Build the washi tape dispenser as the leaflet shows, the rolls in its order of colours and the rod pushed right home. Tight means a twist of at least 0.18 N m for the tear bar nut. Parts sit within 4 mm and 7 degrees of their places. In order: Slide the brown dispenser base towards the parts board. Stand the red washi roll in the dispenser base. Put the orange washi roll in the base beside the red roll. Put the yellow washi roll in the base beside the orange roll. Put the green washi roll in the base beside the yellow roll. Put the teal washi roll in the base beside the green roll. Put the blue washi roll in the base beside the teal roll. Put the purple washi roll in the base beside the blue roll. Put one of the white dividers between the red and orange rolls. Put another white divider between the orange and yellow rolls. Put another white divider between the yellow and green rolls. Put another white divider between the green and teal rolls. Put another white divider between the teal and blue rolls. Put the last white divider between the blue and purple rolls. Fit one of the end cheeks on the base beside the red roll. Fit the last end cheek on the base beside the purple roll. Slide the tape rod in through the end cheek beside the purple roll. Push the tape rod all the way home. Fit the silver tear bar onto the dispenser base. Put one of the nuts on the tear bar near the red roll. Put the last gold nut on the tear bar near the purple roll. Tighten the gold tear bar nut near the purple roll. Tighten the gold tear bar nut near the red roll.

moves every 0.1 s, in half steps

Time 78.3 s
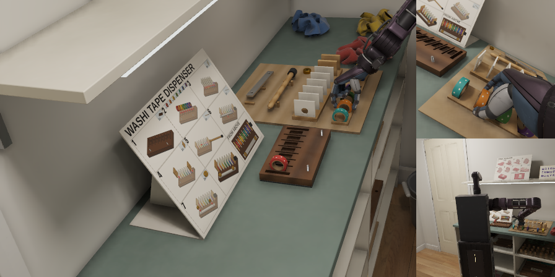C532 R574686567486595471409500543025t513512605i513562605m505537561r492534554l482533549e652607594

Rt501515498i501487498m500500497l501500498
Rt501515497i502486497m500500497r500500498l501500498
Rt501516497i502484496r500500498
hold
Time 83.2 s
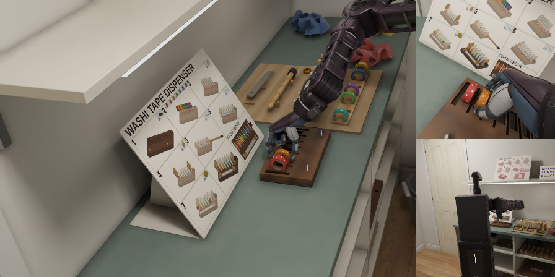C532 R523684512487595471408499539024t513513604i513562605m505538553r491535547l482535543e587624570

hold
Rt500512498i501488498r500501500
R500500498t500504500i500496500
Rt500499500i500501500r500499500
R500496498t500497500i500503500r500499500
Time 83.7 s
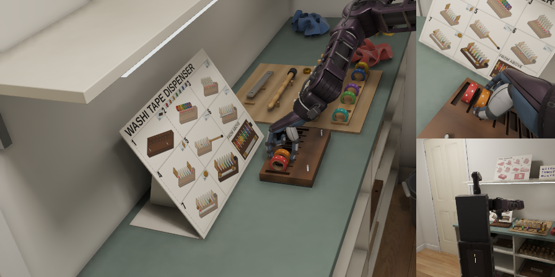C532 R523684512487595472408499539027t513512604i513563605m505538553r492535547l482535543e587624570

R502484499t500495500i500505500
R505468505t500487500i500515500m500499504r500500503l500500502
R518450525t500491500i500512500m500500505r500499503l500499503e521464530
R536442546m500500505r500501504l500499505e541458548
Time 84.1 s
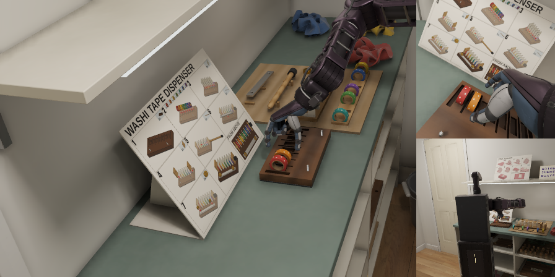C532 R525676516487595472408499539043t513501605i513577606m505537557r492534550l482534545e589620573

R551460567m500500505r500499505l500499503e565468560
R560482581m500500504l500500503e583482563
R561496584m500499503e592488559
R561500584t500501500m500500502r500500502e596484552
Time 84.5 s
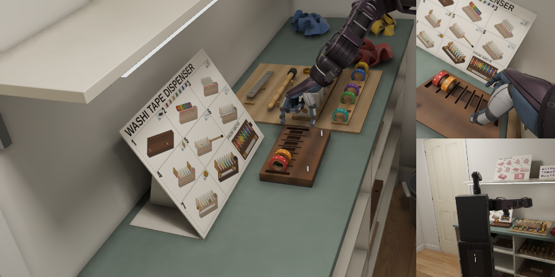C532 R538672533487595472408499539044t513501604i513577606m505537561r492533554l482534549e606615586

R561500584e602484545
R561498586500502500500l501500501
R562498586
R561498586
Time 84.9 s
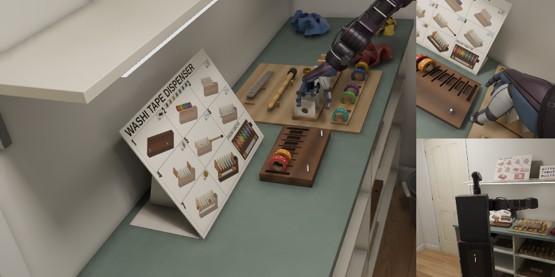C532 R551672553487595472408499540043t513502604i513577606m505537562r492534556l482534549e628612594

R561498586500500498500l500499501
R561500586
R561500586500502500500
R561498586
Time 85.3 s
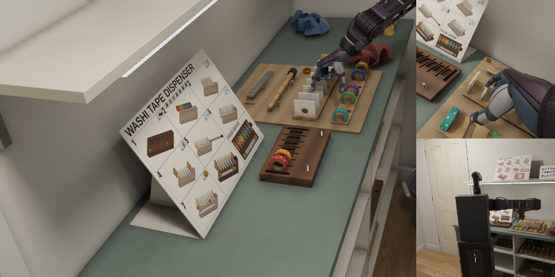C532 R565672572487595471409499541043t513502604i513577606m505537562r492534556l482533550e650609594

R559498585
R559498585e568488484
R559498585e560488482
R560500588500502498500e548488483
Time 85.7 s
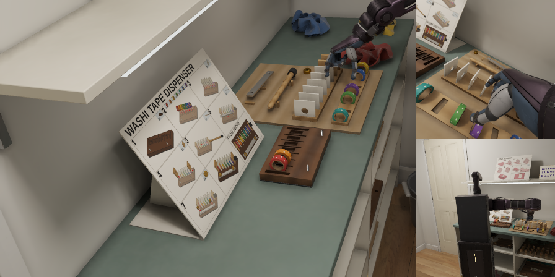C532 R578672591487595471409499541043t513502604i513577606m505537562r492534556l482533550e666606591

R561500586e539492485
R561498586e535502486
R561498586e532514488
R559500585
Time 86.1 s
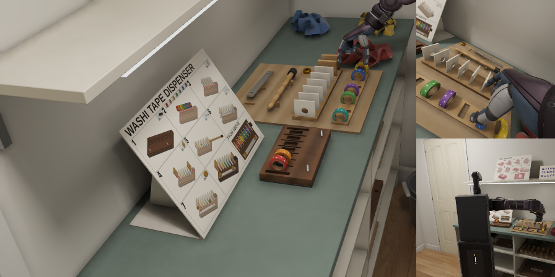C532 R591672610487595471409500542043t513502604i513577606m505537562r492534556l482533550e674606588

R557500583
R551504573
R533514548
R515522522
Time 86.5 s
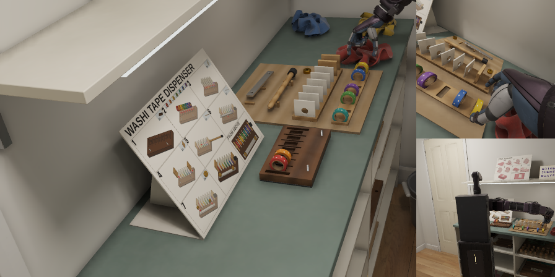C532 R601674624487595471409500542043t513502604i513577606m505537562r492534556l482533550e676611587

R503516505
hold
R499500498
hold
R499500498500502500500
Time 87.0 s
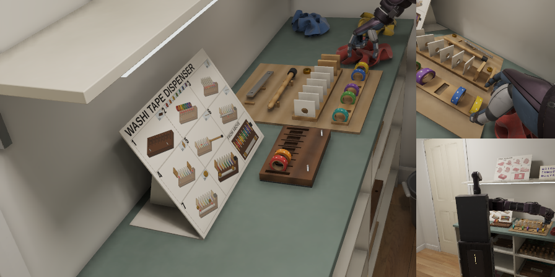C532 R601675624487595471409500542043t513502604i513577606m505537562r492534556l482533550e675612587

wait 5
R497498497
hold
R497498497
hold
hold
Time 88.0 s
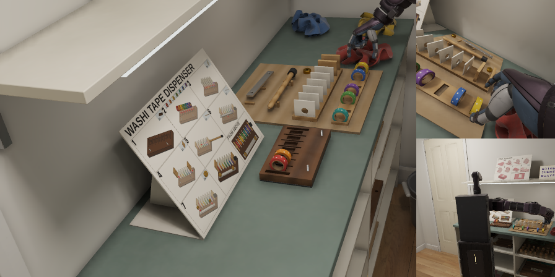C532 R600675624487595471409500542043t513502604i513577606m505537562r492534556l482533550e675611587

R499510498t500506500i500495500
R499522498t500512500i500489500
R499534498t500512500i500489500
R498542500t500510500i500489500
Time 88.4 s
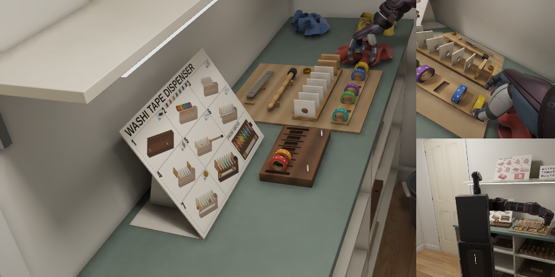C532 R600680624487595471409500542029t513511605i513568606m505537562r492534556l482533550e674613588

R498538500t499500500i500498500
R499528498t500505499i500493499m500500499r500500498l500500499
R499514498t500501500i500496500m500499500r500500499
Rt501507499i501490498m500500499r500500499
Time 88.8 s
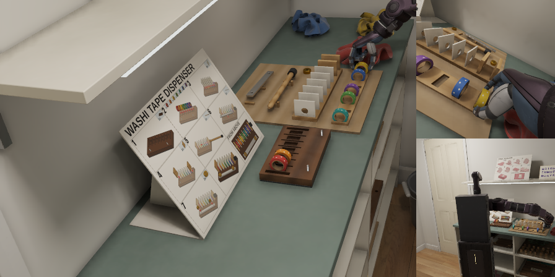C532 R600686624486595471409500542025t513513604i513563605m505537562r492534555l482533550e672615588

Rt500510499i501489498m500500497r500500498l501500498
Rt500513498i501488497m500500497
Rt500515498i501488498m500500497r500500497l501500498
Rt500516497i501487497m500500497l500500498
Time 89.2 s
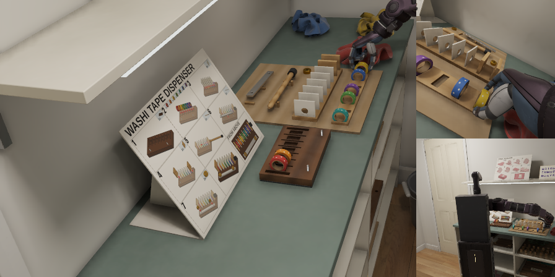C532 R600686624486595471409500542024t513512604i513561605m505537559r492533553l483533548e672615588

R499498498t501517497i502485497r500500498
R499492498m500500497r500500498l500500498
R499484498
R499474498m500500498r500500498l501501498
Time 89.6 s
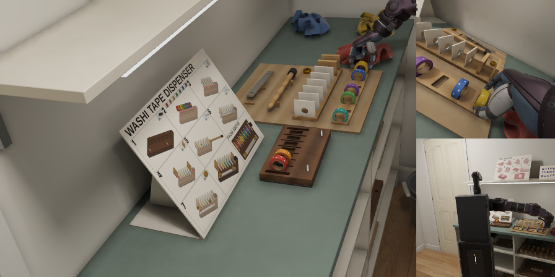C532 R600685624487595471409500542024t513513604i513562605m505537556r492533550l482533546e672615588

R499466496
R496460491t500516497m500501498r500501498l500501499
R481450470
R465442450502500499500
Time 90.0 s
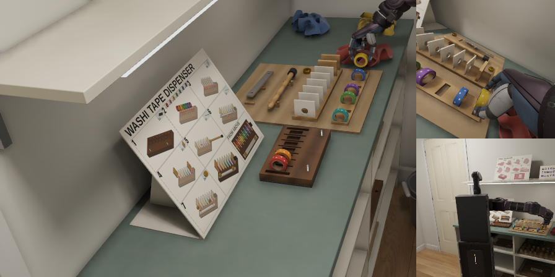C532 R599676622487595472409500542024t512513604i513562605m505538553r492534548l482534544e675611587

R450458429505498497500
R439480414507498498500r500501499l500501499
R435492407504498499500e472478511
R437496407504500499500e468490512
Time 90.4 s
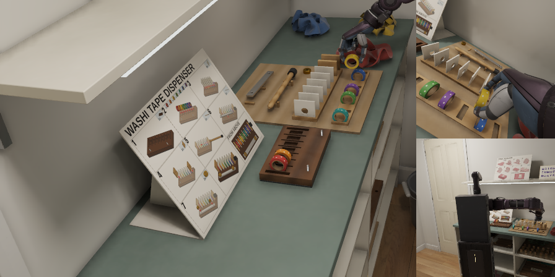C532 R587670605489596476409500541024t512513604i513562605m505538553r492535547l482535543e672603588

R439496410505500497500e463502515
R439496410t502515498r499501499e454516517
R437494409504500499500
R437496409504500499500
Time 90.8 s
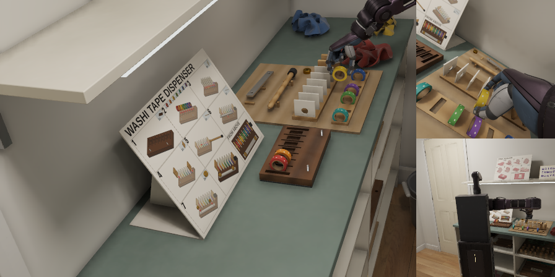C532 R574669586491597479409500541024t512513604i513562605m505538553r491536547l482535543e663605592

R436496411504498499500
R438496412505498497500
R439496410505500497500
R437496407504500499500
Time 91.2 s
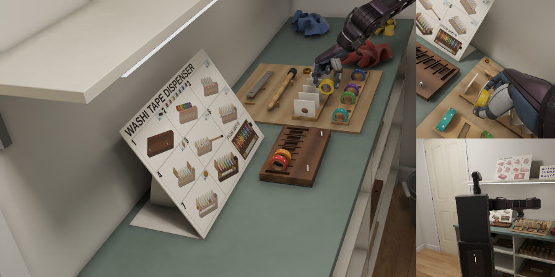C532 R560669567492598482408500540024t513513604i513562605m505538553r491536547l482535543e644609595

R437494407506500500500
R440496410507498498500
R440496410505498497500
R439496410505500497500e384514462
